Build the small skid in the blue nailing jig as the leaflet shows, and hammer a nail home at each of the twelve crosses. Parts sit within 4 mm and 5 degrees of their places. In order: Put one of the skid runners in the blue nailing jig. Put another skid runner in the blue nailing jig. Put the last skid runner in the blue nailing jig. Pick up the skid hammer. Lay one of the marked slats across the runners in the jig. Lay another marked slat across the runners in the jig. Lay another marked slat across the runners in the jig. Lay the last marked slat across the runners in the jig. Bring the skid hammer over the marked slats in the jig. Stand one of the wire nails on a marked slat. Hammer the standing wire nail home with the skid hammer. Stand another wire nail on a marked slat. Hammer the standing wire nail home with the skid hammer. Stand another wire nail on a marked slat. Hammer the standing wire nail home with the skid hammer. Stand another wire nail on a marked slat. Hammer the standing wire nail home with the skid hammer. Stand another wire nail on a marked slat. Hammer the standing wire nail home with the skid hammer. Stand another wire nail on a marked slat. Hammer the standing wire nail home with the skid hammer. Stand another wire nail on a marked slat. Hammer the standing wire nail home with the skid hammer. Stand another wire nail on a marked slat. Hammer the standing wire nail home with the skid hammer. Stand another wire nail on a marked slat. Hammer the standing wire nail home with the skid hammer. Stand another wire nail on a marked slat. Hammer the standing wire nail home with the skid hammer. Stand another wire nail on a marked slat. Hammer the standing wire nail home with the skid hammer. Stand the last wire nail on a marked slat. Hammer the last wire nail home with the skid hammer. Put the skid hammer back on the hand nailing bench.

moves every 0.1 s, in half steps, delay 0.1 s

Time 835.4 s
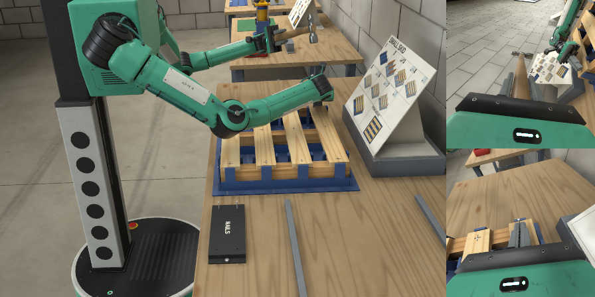C527 R579665671510552585599500489002e496639571 L556618724538468413511595470032e444651760

L513668474545500518500e502490512
L488404514468500487500e503514484
L477274533433498472500e509524470
L479352525453500480500e511522470
L492468504e509516480
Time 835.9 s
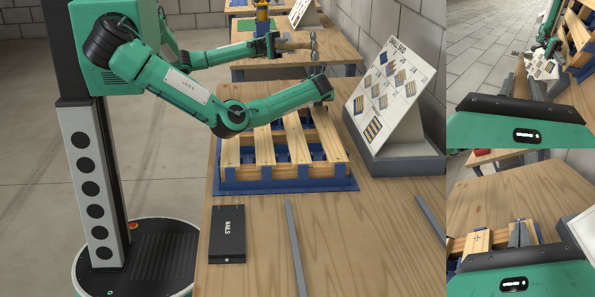C527 R579665671510552585599500489002e496639571 L557621723538473412510596475032e444650761

Le510508488
L498496498494500496500
hold
hold
hold
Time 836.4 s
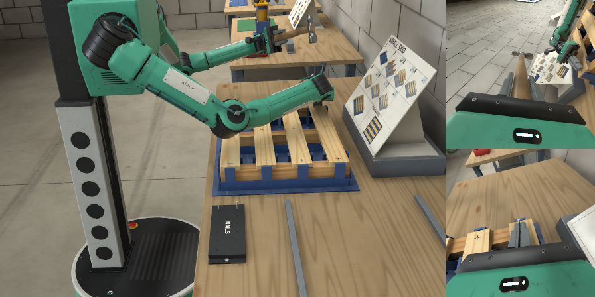C527 R579665671510552585599500489002e496639571 L556618724537468413512595470032e444652760

hold
L498494494
L498496492
hold
L498494498
hold
L498498498496500498500
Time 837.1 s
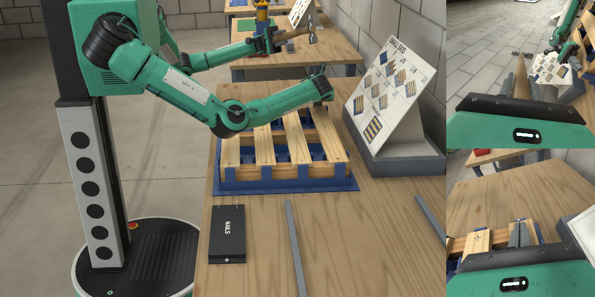C527 R579665671510552585599500489002e496639571 L556618723537468413512595470032e444652759

L509604478528500511500
L521746457569500528500
L507628478535500515500
L485350523455500482500e504508490
L477278531437500474500e508508488
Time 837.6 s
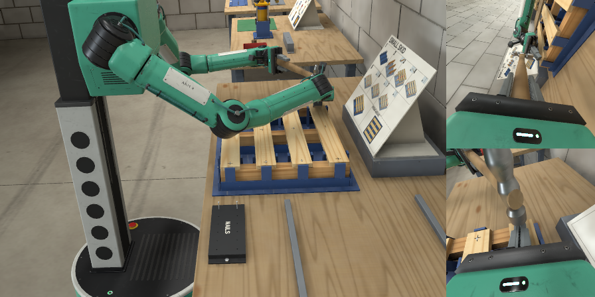C527 R580665671510552585599500489002e496639571 L558642719539492408502600492032e444651760

L481378519461500483500e511514480
Le507512484
L500498500496500498500e508504492
Le508506490
Le508508490
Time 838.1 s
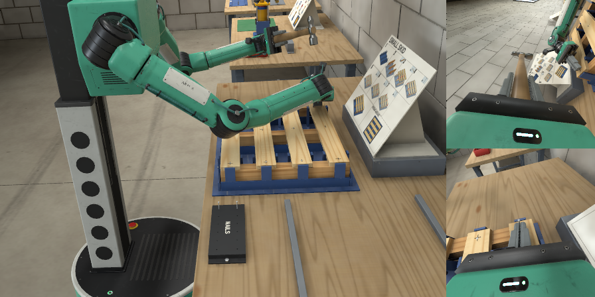C527 R579665671510552585599500489002e496639571 L556619723537469413511595471032e444651760

Le508506490
R498498498500500500512 Le508506490
L500494494496500498500e508504494
L500494492500500500500e508500498
L500494490504500500500e508496500
R496496498 L500494490504500500500e508496502
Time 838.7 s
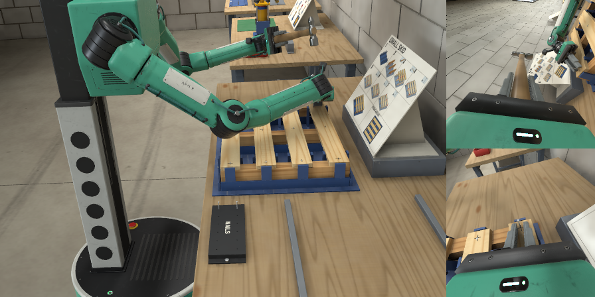C527 R579665671510552585599500489014e496639571 L556619722538470412510596472032e444651761

R493488482 L500494490502500500500e508498502
R493478458 L500494490502500502500e508498500
R484472431 L500494490502500502500e508496500
R469472413 L500494490502500500500e508496500
R455480406502502500500 L500494490502500500500e510498500
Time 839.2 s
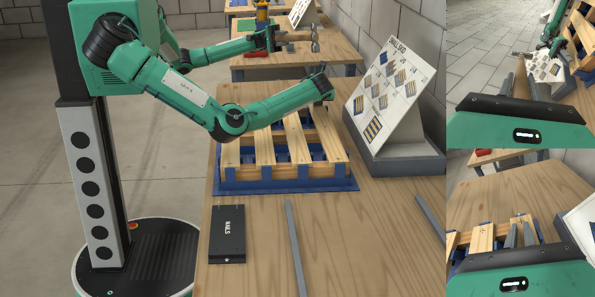C527 R578661662510552585599500488014e494640563 L557619720539479410507598480032e444648764

R445490408 L500498490504500502500e510496502
R441496410502502500500 L505606484532500513500e502486512
R441496412502502500500 L511746482571500528500e505478518
R441498410502502500500 L502632492535500515500e502492506
R441498410502502500500 L490362508461500483500e503520482
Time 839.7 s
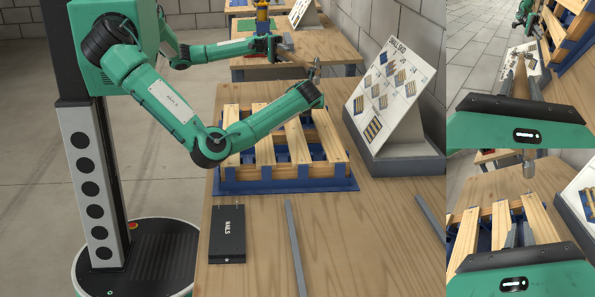C527 R564659638512551585599499486014e481647538 L559645716539512409495599511033e444643768

R439498408502502500500 L492408502482500493500
R437496408502502500500 L500630492547500516500
R441498410502504500500 L500618492533500515500
R445500414 L494364508459500483500e504514486
R460498437502500502500 L488304508447500480500e505512484
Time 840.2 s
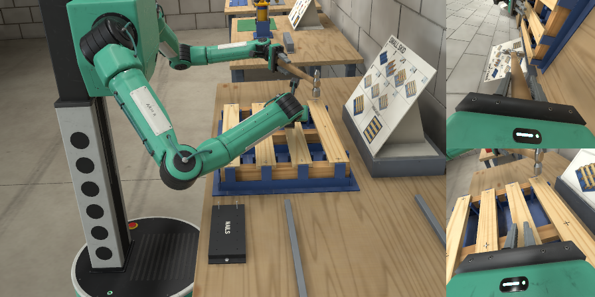C527 R548659613516550585598499482014e462648515 L559647716539514409495599513036e445645767

R479496473 L490382506472500487500e508506490
Le504508492
R502500502500500500500
hold
L494494496494500496500
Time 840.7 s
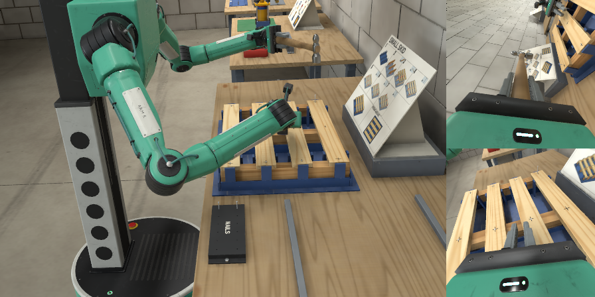C527 R543659605515550585598500482014e456646509 L558623718539490409503600491032e445645766

R496498496 L494492496490500496500
R496500496 L498494498490500496500
hold
hold
hold
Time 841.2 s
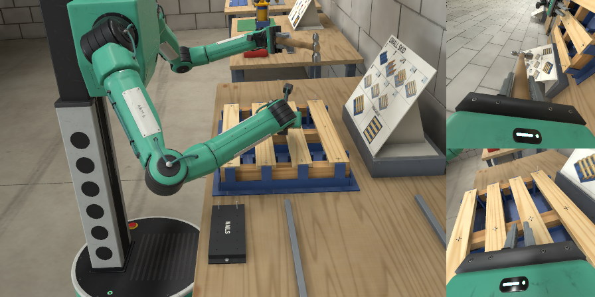C527 R543659605516550585598500482014e456646509 L558622718539488409504599489032e445646765

R473498461502502500500 L496496502
R449498422 L500524502502500500500
R437496406502502500500 L504652494541500517500e499480518
R439496410502504500500 L506742492567500528500e503472524
R443500412 L498556500512500506500e500496504
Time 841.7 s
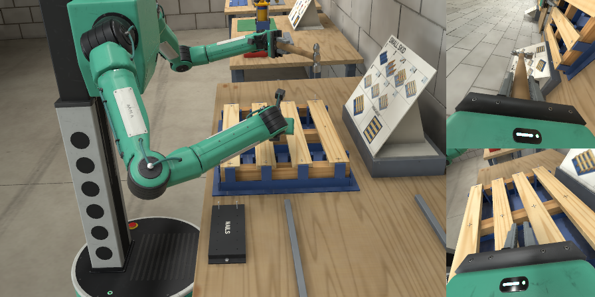C527 R534659592517549586598500481014e444642499 L559636717539502408499600502032e444644767

R443500410502502500500e418460451 L492356502457500483500e500516486
R441498410502502500500e418454455 L496472498504500500500e502488510
R437498410502502500500e420446457 L500660496553500520500e507476518
R441502412500502500500e423440461 L496556500514500510500e500496504
R443506412502502500500 L494348506457500483500e500514488
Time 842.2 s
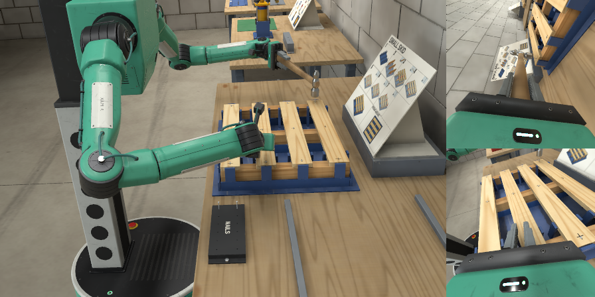C527 R519659567520548586597500477014e421629485 L559651717539515409495599514040e445643768

R441510410502504500500 L496474500500500500500e500492508
R439514410 L498660498551500520500e507480516
R441520414502502500500e434472496 L496554500512500508500e498498502
R447524422502502500500 L494322508453500482500e501518484
R464516451 L490316506459500483500e506510490
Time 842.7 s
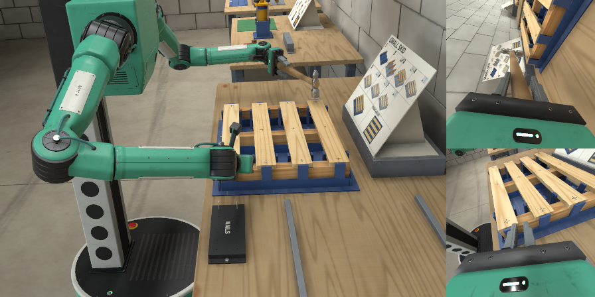C527 R503662543523547585597499474014e402615479 L558648717539509408496600508034e444645767

R485504482 L490410504482500491500e506504494
R498502498 Le502506494
hold
L498496500494500496500
L496494498492500496500
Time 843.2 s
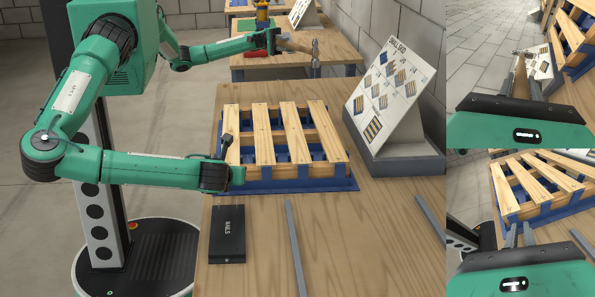C527 R499664537523546586597500474014e397615480 L558625718539492408502600492032e445645766

R496498500
R498498502 L498496500492500496500
hold
hold
hold
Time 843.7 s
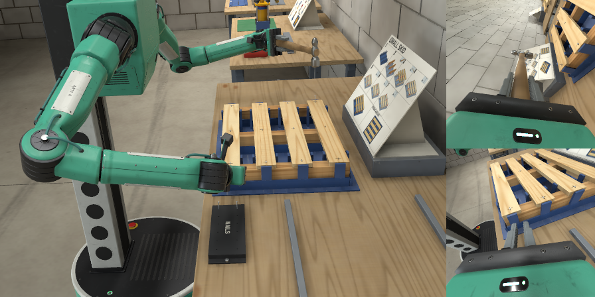C527 R499664537523546586597500474014e397614480 L558625718539490409504599490032e445646765

R473512465500502500500 L500492502
R450526430500504500500 L506518502500500502500
R441536420 L508648496539500517500e503480518
R449540430502502500500 L504740496567500526500e501474524
R468546455 L496556502512500504500e498496504
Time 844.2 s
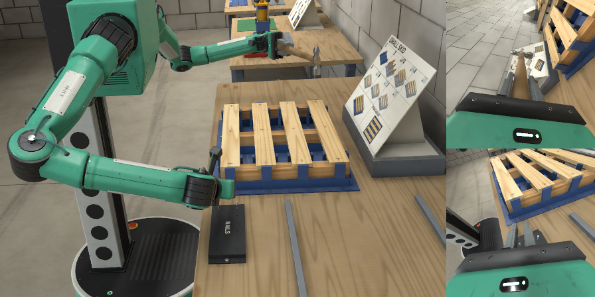C527 R491669525525546585596499472014e389615482 L559638717539503408498600503032e445644767

R485546478 L492356502457500485500e498512488
R496530492 L498470500504498502500e500484514
R496510498 L498658496555500520500e505476522
L494554502514500508500e498496506
L494348508457500483500e500512490
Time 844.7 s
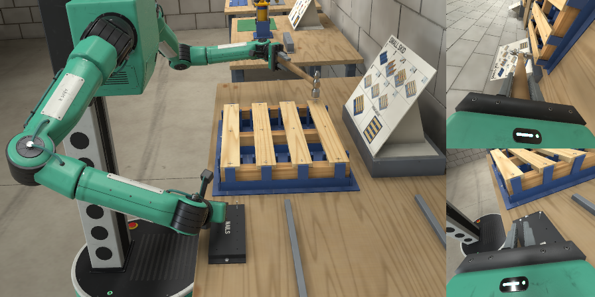C527 R487679518526545585596500471014e387619484 L559652717539515409495599514041e445644767

L496474500506500504500e500490508
L496658498557500522500e507480516
L494554500516500507500e498498504
L492324508449500480500e500516486
L490314508453500482500
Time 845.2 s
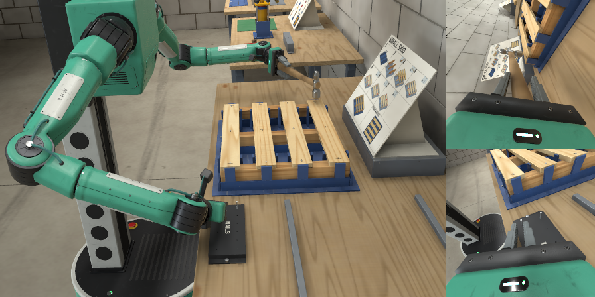C527 R487678519525546585596500471014e387619484 L559649717539512409495599511036e444645766

L492412506480502491500
L496494500
L500498502496500498500
hold
hold
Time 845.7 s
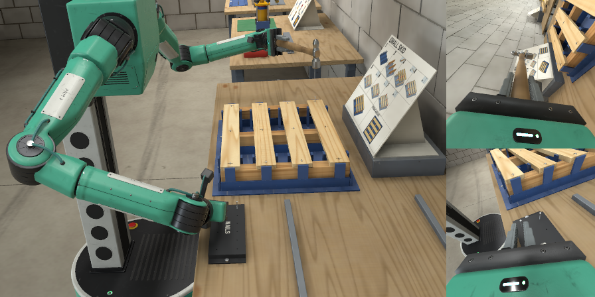C527 R487678519525546585596500471014e387618484 L558626718539491408502600492032e445645766

L502650496541500515500
L504758496571500528500e501480518
L498572502516500509500
L492350506459500485500
L496470500504498502500e498486514
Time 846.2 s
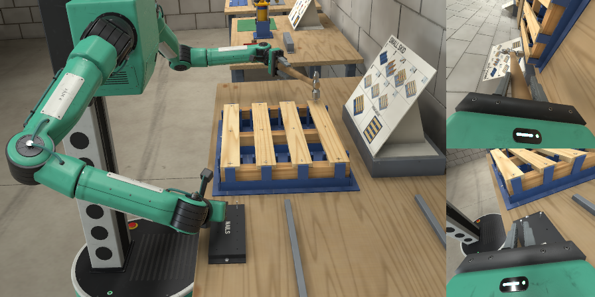C527 R487678519525546585596500471014e387619484 L559650718539509408496600508034e444646766

L498660498555500520500e505474522
L496556500514500508500e498494506
L494348506457500483500e498512490
L496472502500500500500e500490510
L498660498553500520500e507478518
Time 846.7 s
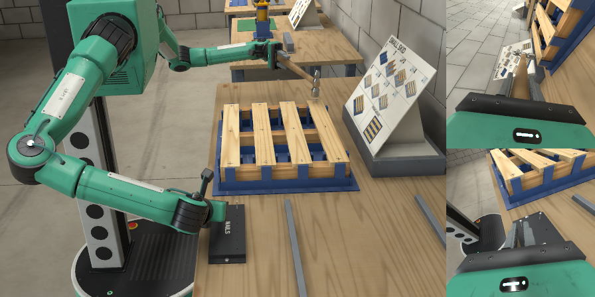C527 R487678519525546585596500471014e387619484 L558639718540501408499600500034e444645766

L496554500514500508500e498496504
L494348506457500483500e500512488
L496474502500500500500e500492508
L498662498553500520500e507478518
L496556500512500508500e500498504
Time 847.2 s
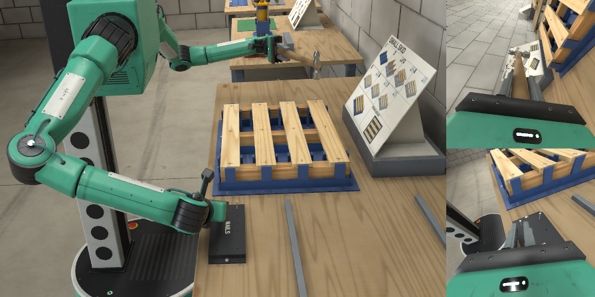C527 R487678519525546585596500471014e387618484 L559640717540505408498600505034e444644767

L494322506449500480500e501516484
L492316506453500482500e504510490
L490414504480502489500
L494496502
L500498504
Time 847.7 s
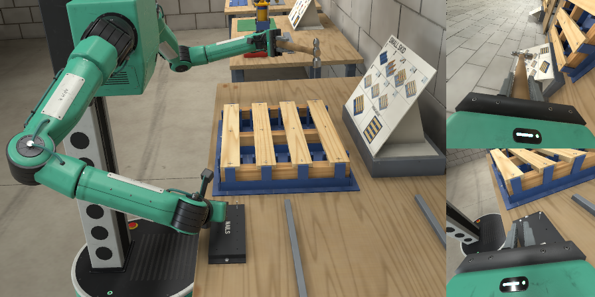C527 R487678519525546585596500471014e387619484 L557627718539490408503600491032e444646766

hold
hold
L496496500492500496500
L498498502
hold
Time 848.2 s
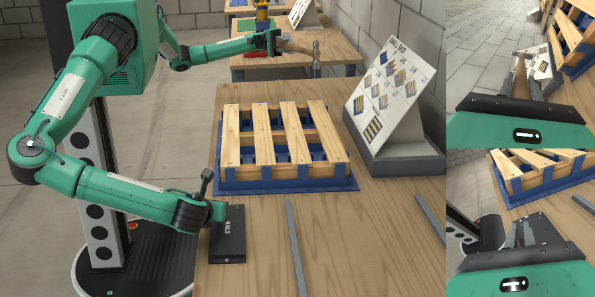C527 R487678519525546585596500471014e387618484 L558627718539491408503600492032e444645766

hold
L498496500492498496500
hold
L500580496518500507500
L504730492563500526500e503474522
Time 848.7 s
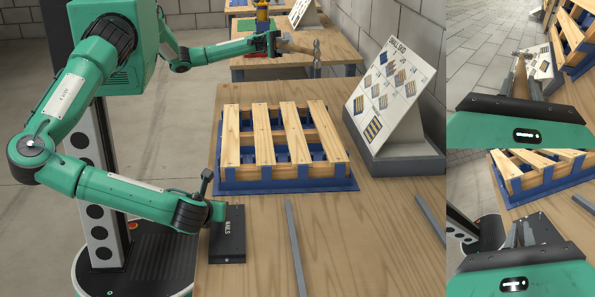C527 R487678519525546585596500471014e387618484 L558628718540489409504599490032e444646765

L500674498545500520500e501480518
L492406506468500487500e498512490
L492374502468500487500e496508494
L498590500534500513500e507482516
L498638500539500517500e504488510
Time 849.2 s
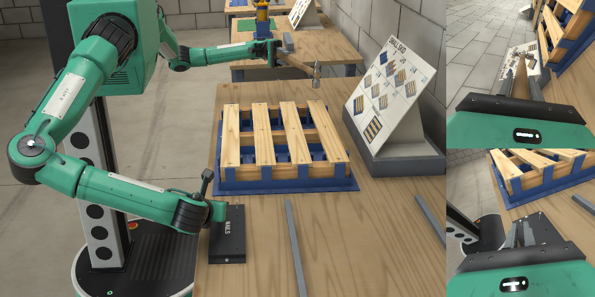C527 R487678519525546585596500471014e387618484 L558638718539499408500600499032e444645767

L496408506472500489500e500510492
L496376504468500487500e498506496
L498592500534500513500e507482516
L496638498541500517500e504488510
L496406504472500489500e500510490
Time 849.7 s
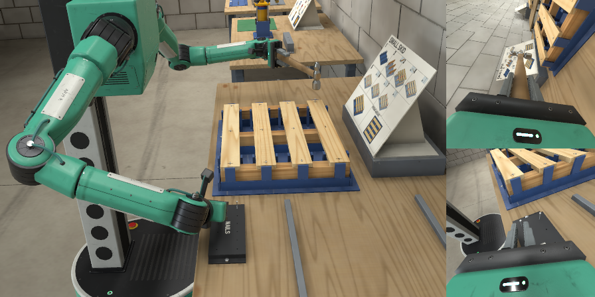C527 R487678519525546585596500471014e387618484 L558650717539512409495599511034e444644768

L496378502468500489500e498506496
L498594500534500513500e506482514
L496640500541500517500e504488510
L496408506472500489500e500510492
L492296506443500478500e500516486
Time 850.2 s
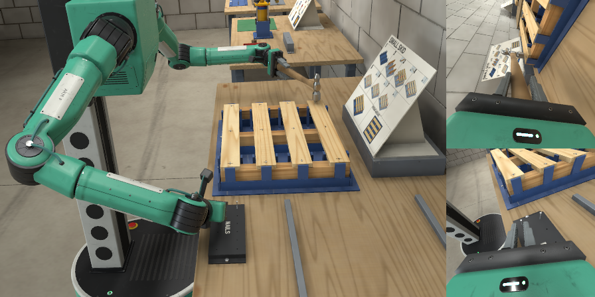C527 R487678519525546585596500471014e387618484 L558655717539515409494599514042e444644767

L490362506467500485500e504504494
L492460502e504506494
Le504506494
Le504506494
Le504506492
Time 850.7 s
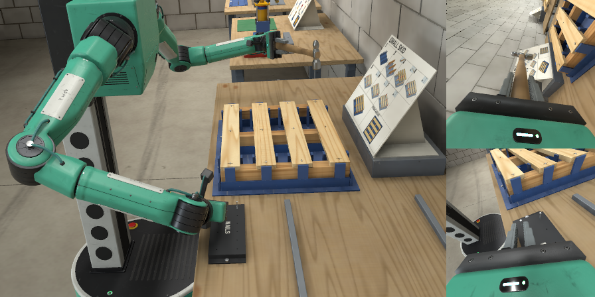C527 R487678519525546585596500471014e387619484 L557628718539489409503599490032e443645766

Le504508490
L498492500e506508490
Le506508492
Le504508492
Le504508490
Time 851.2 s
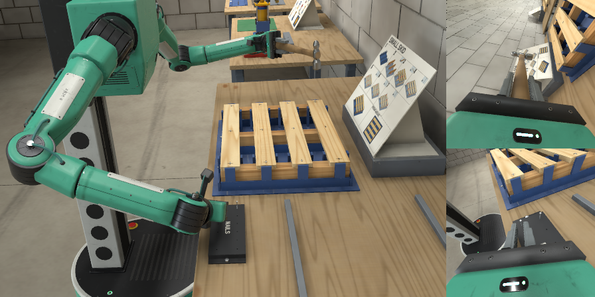C527 R487678519525546585596500471014e387618484 L558628718539490409503599490032e444645767

L496494500494500496500e504508490
Le504508492
Le504508492
L498520500502500500500e504506494
L504652496539500517500e502492508
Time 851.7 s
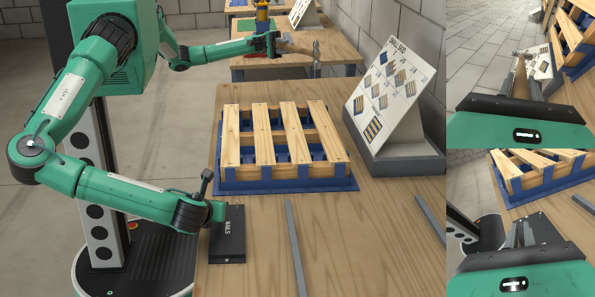C527 R487678519525546585596500471014e387618484 L557629718539490409504600491032e444645767

L504744496565500528500e508484512
L498554500512500506500
L492348502457500483500
L496466500500500500500
L500656498551500520500
